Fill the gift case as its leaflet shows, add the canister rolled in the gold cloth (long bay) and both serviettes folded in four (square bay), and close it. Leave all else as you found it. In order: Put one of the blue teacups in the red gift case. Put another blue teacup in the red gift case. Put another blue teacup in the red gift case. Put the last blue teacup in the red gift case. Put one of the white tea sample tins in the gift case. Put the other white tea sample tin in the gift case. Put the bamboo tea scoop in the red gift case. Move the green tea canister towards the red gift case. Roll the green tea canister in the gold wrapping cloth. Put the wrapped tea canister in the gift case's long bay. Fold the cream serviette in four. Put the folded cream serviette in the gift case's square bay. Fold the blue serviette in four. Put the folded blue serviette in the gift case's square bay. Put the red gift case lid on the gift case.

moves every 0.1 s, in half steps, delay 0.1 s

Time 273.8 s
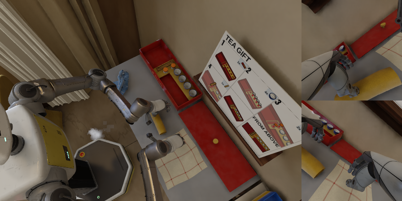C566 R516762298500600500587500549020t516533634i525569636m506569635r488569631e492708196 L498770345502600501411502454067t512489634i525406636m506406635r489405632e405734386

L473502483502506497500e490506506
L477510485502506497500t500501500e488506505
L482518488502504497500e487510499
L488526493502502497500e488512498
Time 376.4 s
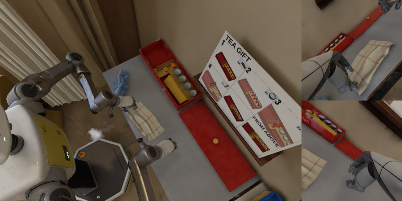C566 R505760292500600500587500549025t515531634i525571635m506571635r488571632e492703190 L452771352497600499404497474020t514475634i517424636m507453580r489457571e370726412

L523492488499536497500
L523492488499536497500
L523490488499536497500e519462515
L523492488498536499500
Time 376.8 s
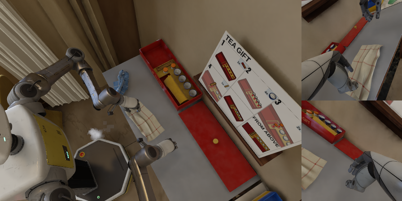C566 R505760292500600500587500549025t515531634i525571635m506571635r488571632e492703190 L458770349498600500400498500020t514475634i517424636m507453580r489457571e373720415

L523492488498536499500
L523494488499536497500
L522496489499536497500
L522498489498536499500
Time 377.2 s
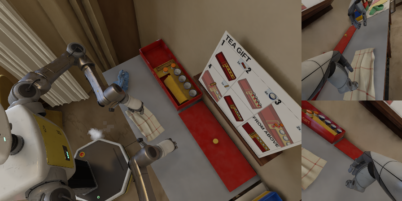C566 R505760292500600500587500549025t515531634i525571635m506571635r488571632e492702190 L463769347499600501404499527020t514475634i517424636m507453580r489457571e378712417

L520502488498536499500
L520506488498536499500
L520508488498536499500
L520510488498536499500
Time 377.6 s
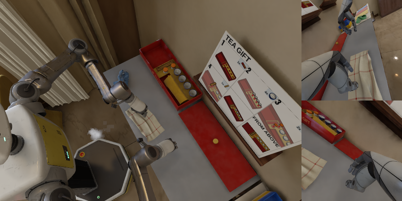C566 R505760292500600500587500549025t515531634i525571635m506571635r488571632e492703190 L468770344499600501414499552020t514475634i517424636m507453580r489457571e384705418

L518514489500536500500
L517516491500536500500
L513520493500532500500e550454489
L510530494498520499500e537480487
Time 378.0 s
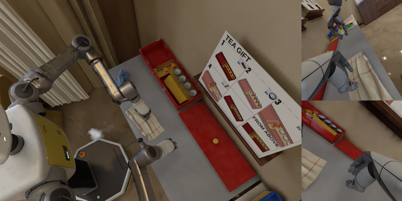C566 R505760292500600500587500549025t515531634i525571635m506571635r488571632e492702190 L473773342500600501432500573020t514475634i517424636m507453580r489457571e393698416

L506540497500510500500e522510485
L501538498
L498528499
L497516501
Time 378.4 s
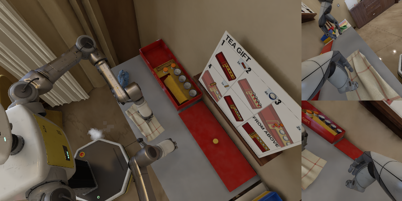C566 R505760292500600500587500549025t515531634i525571635m506571635r488571632e492702190 L475781341500600500440500580020t514475634i517424636m507453580r489457571e398697414

L498504499
hold
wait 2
L497500501
L497502501
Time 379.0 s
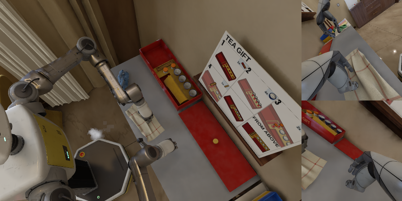C566 R505760292500600500587500549025t515531634i525571635m506571635r488571632e491702190 L475783341500600500440500580020t514475634i517424636m507453580r489457571e398699413

L498504499
L497504498
L497504498
L497504501
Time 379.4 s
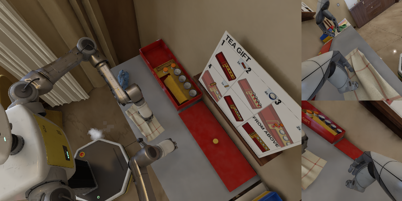C566 R505760292500600500587500549025t515531634i525571635m506571635r488571632e491702190 L475784341500600500440500580020t514475634i517424636m507453580r489457571e398699413

L497506501i500499499
hold
hold
Li499499500
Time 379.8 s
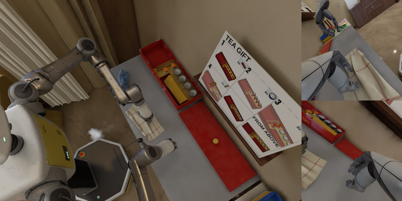C566 R505760292500600500587500549025t515531634i525571635m506571635r488571632e491702190 L475784341500600500440500580020t514475634i517424635m507453580r489457571e398700413

hold
hold
hold
Li499499501
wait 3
Lt500498500i500501500
Lt501494500i500505500
Lt501491500i500509500
Lt500498500i500504500
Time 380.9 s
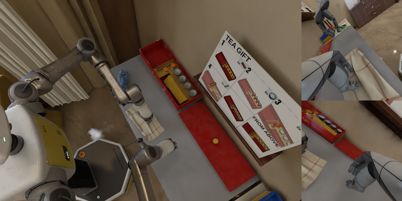C566 R505760292500600500587500549025t515531634i525571635m506571635r488571632e491702190 L475784341500600500440500580017t515472634i516426636m507453580r489457571e398700413

Lt501492498i502509498m500500499r500500499
Lt501486496i502515496m500500496r500500497
Lt502482495i503517495
Lt501488496m500500497r500500497
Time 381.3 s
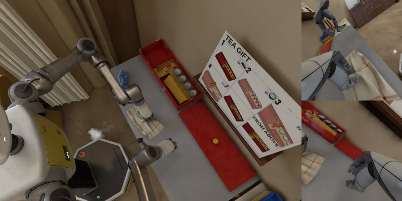C566 R505760292500600500587500549025t515531634i525571635m506571635r488571632e492702190 L475785341500600500440500580000t517460632i518439633m507453577r489457569e398700413

Lt500492498i501507498m500500497r500500497
L497502498t500493498m500500497r500500497
Lt500492498m500500497r500499497
L497504501t500491497i501508497m500500497r500499497
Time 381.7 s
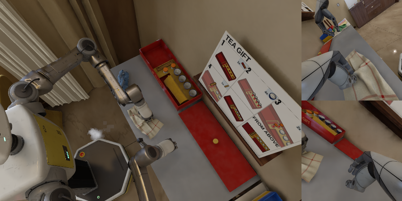C566 R505760292500600500587500549025t515531634i525571635m506571635r488571632e492702190 L475785341500600500440500580000t517458632i518441633m507453574r489457565e398700413

Lt500492498m500500497r500499497
Lt500493498i501506498m500500497r500499497
Lt500494499i501505499m500500497
Lt500495499i501504499m500499497r500499498
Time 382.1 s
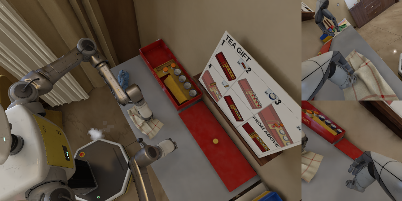C566 R505760292500600500587500549025t515531634i525571635m506571635r488571632e491702190 L475785341500600500440500580000t517458632i518441633m507453570r489455561e398700413

Lt499496499r500498499
Lt500498500i500502500m500499499
Lt499500500i499500500m500500501r500500501
L496506500t499501501i499498501m500500502r500501502
Lt499502501m500501504r500501503
Lt500501501i500499501m500501505r500501504
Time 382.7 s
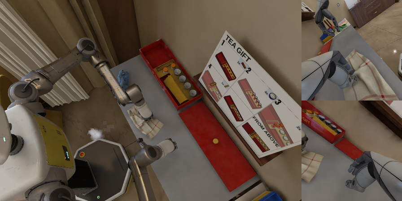C566 R505760292500600500587500549025t515531634i525571635m506571635r488571632e491702190 L475785341500600500440500580000t517458633i518441634m507452569r489454561e398700413

L497504501t500495499i501504499
Lt501489496i502510496m499500500r500501500
Lt501487495i502512495m500499497r500499497
L496502500t501487495m500500497
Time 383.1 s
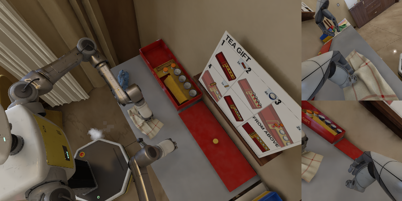C566 R505760292500600500587500549025t515531634i525571635m506571635r488571632e492702190 L475785341500600500440500580000t517457633i518441634m507453573r489455564e398700413

Lt501487495m500500497r500499498
Lt501487495m500499497r500499498
Lt501487495
L497504501t501487495
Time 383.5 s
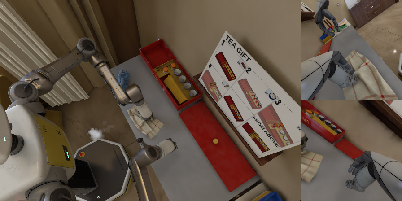C566 R505760292500600500587500549025t515531634i525571635m506571635r488571632e492702190 L475785341500600500440500580000t517457633i518441634m507451568r489453560e398700413

Lt501487495
Lt501487496
Lt501487496
Lt501487495
Lt501487495
Lt501487495
L498498499t501487495
Lt501487495
L498494499t501487495
L496488500t501487495
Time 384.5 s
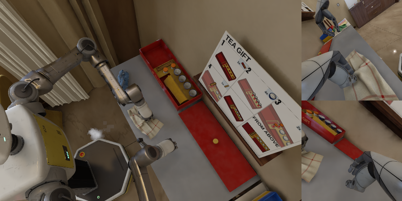C566 R505760292500600500587500549025t515531634i525571635m506571635r488571632e492703190 L475785341500600500440500580000t517457633i518441634m507451568r489453560e398700413

L496482500498500499500t501487495
L498480499t501487495
L498480499t501487495
L498480499t501487495
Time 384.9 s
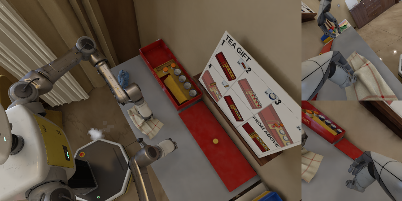C566 R505760292500600500587500549025t515531634i525571635m506571635r488571632e491702190 L474782341500600500440500580000t517457633i518441634m507451568r489453560e398698414

L497480501t501487495
L497480501t501487495
L498482499t501487495
L498484499t501487495
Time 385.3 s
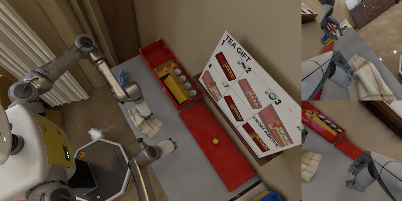C566 R505760292500600500587500549025t515531634i525571635m506571635r488571632e491702190 L474778341500600500440500580000t517457633i518441634m507451568r489453560e397695415

L498488499t501487495
Lt501487495
Lt501487495
Lt501487495
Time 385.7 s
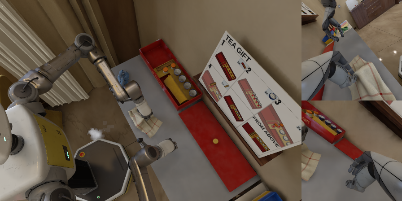C566 R505760292500600500587500549025t515531634i525571635m506571635r488571632e491702190 L475775341500600500440500580000t517457633i518441634m507451568r489453560e398694415

Lt501487495
Lt501487495
Lt501487495
Lt501487495
Lt501487495
Lt501487495
L498496499t501487495
L498490499t501487495
L497482501t501487495
L497474501t501487495
L497468501500502500500t501487495
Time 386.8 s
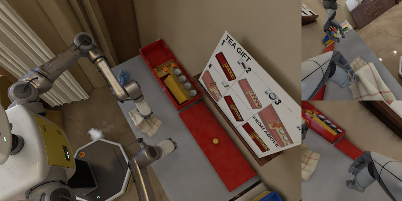C566 R505760292500600500587500549025t515531634i525571635m506571635r488571632e491702190 L475773341500600500440500580000t517457633i518441634m507451568r489453560e398693415

L497464501t501487495
L498462499500502500500t501487495
L498464499t501487495
L498462499500502500500t501487495
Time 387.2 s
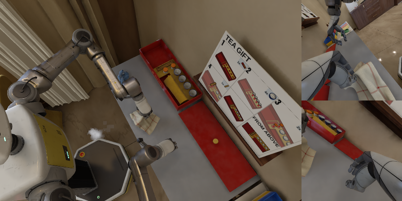C566 R505760292500600500587500549025t515531634i525571635m506571635r488571632e491702190 L475766341500600500441500580000t517457633i518441634m507451568r489453560e398688416

L497464501500504500500t501487495
L497464501t501487495
L498464499t501487495
L498464499499502502500t501487495
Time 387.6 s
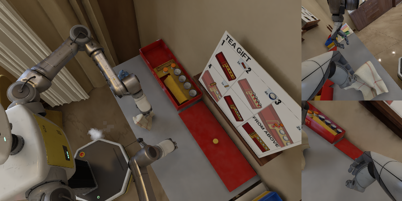C566 R505760292500600500587500549025t515531634i525571635m506571635r488571632e491702190 L475758341500600500442501582000t517457633i518441634m507451568r489453560e398682417

L498464499t501487495e508468498
L497464501502502501500t501487495e508466498
L497462501t501487495
L498464499500502500500t501487495
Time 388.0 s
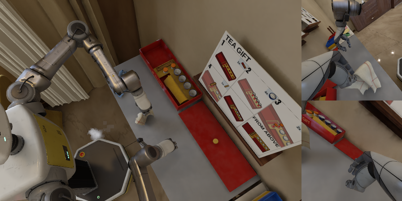C566 R505761292500600500587500549025t515531634i525571635m506571635r488571632e492703190 L475751341500600500443500582000t517457633i518441634m507451568r489453560e398675418

L498464499t501487495
L497466501500502500500t501487495
L497472501t501487495
L498480499500502500500t501487495
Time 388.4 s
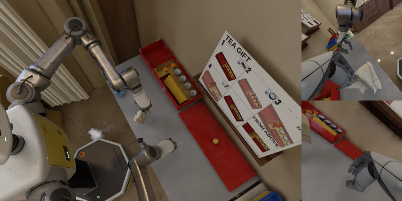C566 R505760292500600500587500549025t515531634i525571635m506571635r488571632e492703190 L475743341500600500444500583000t517457633i518441634m507451568r489453560e397670418

L498488499t501487495
Lt501487495
Lt501487495
Lt501487495
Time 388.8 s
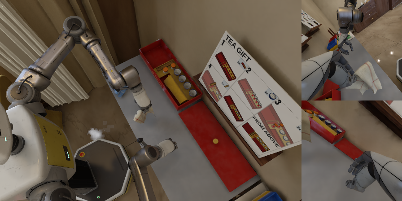C566 R505760292500600500587500549025t515531634i525571635m506571635r488571632e492703190 L475741341500600500445500583000t517457633i518441634m507451568r489453560e397669418

Lt501487495
Lt501487495
Lt501487495
Lt501487495
Lt501487495
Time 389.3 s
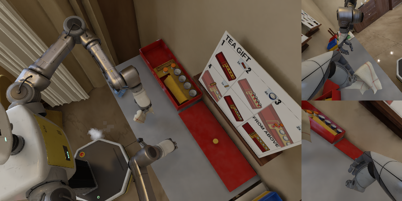C566 R505760292500600500587500549025t515531634i525571635m506571635r488571632e492703190 L475741341500600500445500583000t517457633i518441634m507451568r489453560e397669418

Lt501487495
L498492499t501487495
L498486499500502500500t501487495
L500478500500504500500t501487495
L500472500500504500500t501487495
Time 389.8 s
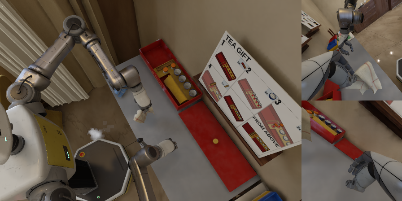C566 R505760292500600500587500549025t515531634i525571635m506571635r488571632e492703190 L475740341500600500446500584000t517457633i518441634m507451568r489453560e397668418

L499474502500504500500t501487495
L499480502500504500500t501487495
Lt501487495
L498496499t501487495
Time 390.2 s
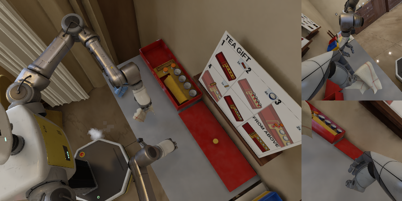C566 R505760292500600500587500549025t515531634i525571635m506571635r488571632e492703190 L475735342500600500448500586000t517457633i518441634m507451568r489453560e397665418

Lt501487495
Lt501487495
Lt501487495
L496498500t501487495 B500502500
Lt501487495 B502510500
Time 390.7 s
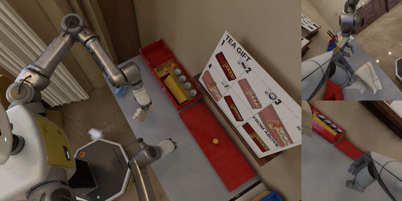C566 R505760292500600500587500549025t515531634i525571635m506571635r488571632e492703190 L476735341500600500448500586000t517457633i518441634m507451568r489453560e398665418

Lt501487495 B505523500
Lt501487495 B508537500
Lt501487495 B510547500
Lt501487495 B512555500
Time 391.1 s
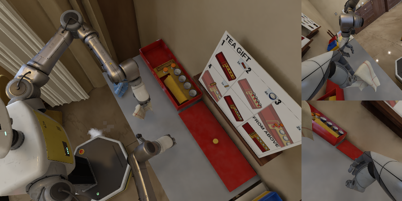C566 R503760300500600501587500549025t515531634i525571635m506571635r488571632e489703199 L473735349500600501448499586000t517457633i518441634m507451568r489453560e394665427

L497498501t501487495 B513559500
Lt501487495 B513560500
Lt501487495 B512557500
Lt501487495 B511551500
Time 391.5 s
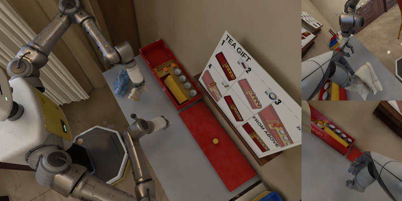C566 R495760325500600500587500549025t515531634i525571635m506571635r488571632e482703223 L465735375500600500448500586000t517457633i518441634m507451568r489453560e387665451

Lt501487495 B509542500
Lt501487495 B506530500
Lt501487495 B503517501
Lt501487495
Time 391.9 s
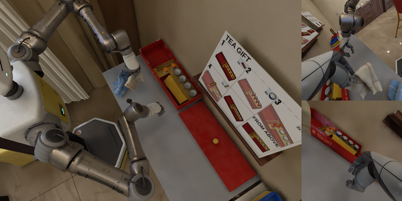C566 R489760344500600500587500549025t515531634i525571635m506571635r488571632e476703241 L459735394500600499448501586000t517457633i518441634m507451568r489453560e382665469

Lt501487495
Lt501487495
Lt501487495
Lt501487495
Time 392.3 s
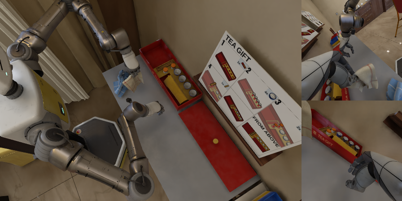C566 R489760344500600500587500549025t515531634i525571635m506571635r488571632e476703243 L459735393500600500448500586000t517457633i518441634m507451568r489453560e381665470

Lt501487495
Lt501487495
Lt501487495
Lt501487495
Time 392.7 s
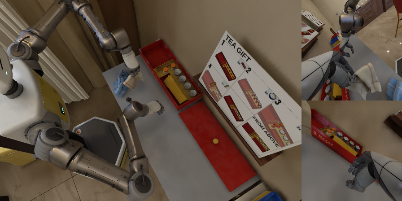C566 R489760345500600500587500549025t515531634i525571635m506571635r488571632e476703243 L459735394500600500448500585000t517457633i518441634m507451568r489453560e381665470

Lt501487495
Lt501487495
L498498508t501487495
L501494519t501487495
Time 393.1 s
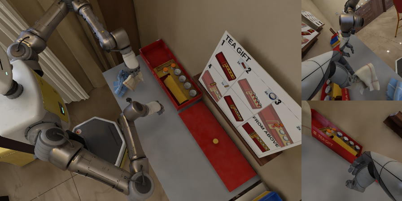C566 R489760344500600500587500549025t515531634i525571635m506571635r488571632e476703243 L459735394500600500448500586000t517457633i518441634m507451568r489453560e381665470

L504492534501500498500t501487495
L506490551501502498500t501487495
L507488561501502498500t501487495
L508486564502502497500t501487495
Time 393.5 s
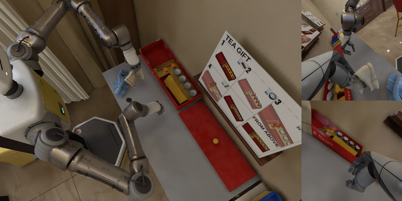C566 R489760344500600500587500549025t515531634i525571635m506571635r488571632e476703243 L461734401501600500449500586000t517457633i518441634m507451568r489453560e378664472

L509486562t501487495
L510486563t501487495
L509486562502502497500t501487495
L509486562t501487495e488498505
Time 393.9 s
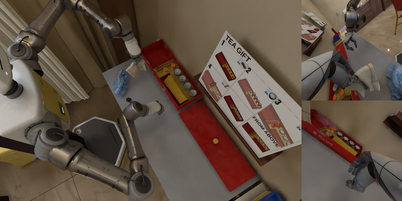C566 R489760344500600500587500549025t515531634i525571635m506571635r488571632e476703243 L463731415502600501449500586000t517457633i518441634m507451568r489453560e373664474

L508486564504500497500t501487495e492494502
L509486562t501487495
L509488562503502499500t501487495
L510488563502502497500t501487495
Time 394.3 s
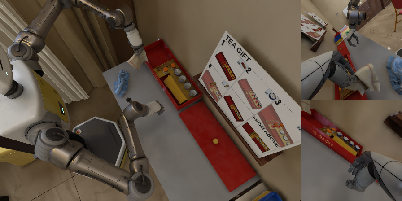C566 R489760344500600500587500549025t515531634i525571635m506571635r488571632e476703243 L465729429505600502450500587000t517457633i518441634m507451568r489453560e370664475

L509492562t501487495
L508494564t501487495
L508494564503500499500t501487495
L509496562504500497500t501487495e511504497
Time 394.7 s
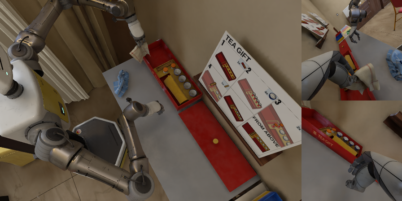C566 R489760344500600500587500549025t515531634i525571635m506571635r488571632e476703243 L468727443506600503451501587000t517457633i518441634m507451568r489453560e369666475

L509498562t501487495e512502495
L509498562502500497500t501487495
L509500562t501487495
L508500564504500497500t501487495
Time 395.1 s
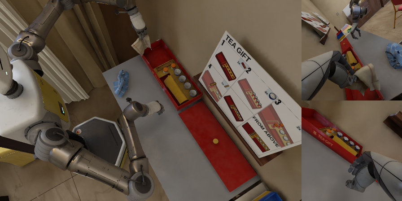C566 R489760344500600500587500549025t515531634i525571635m506571635r488571632e476703243 L470727457508600504451501587000t517457633i518441634m507451568r489453560e370667475

L508500564t501487495
L509498562t501487495
L509500562502500497500t501487495
L509498562t501487495
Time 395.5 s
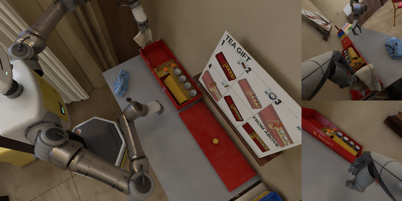C566 R489760345500600500587500549025t515531634i525571635m506571635r488571632e476703243 L473727471509599505451500587000t517457633i518441634m507451568r489453560e374669474

L507504561504500497500t501487495
L508510559504500497500t501487495
L507526550t501487495
L503542536t501487495e545522473
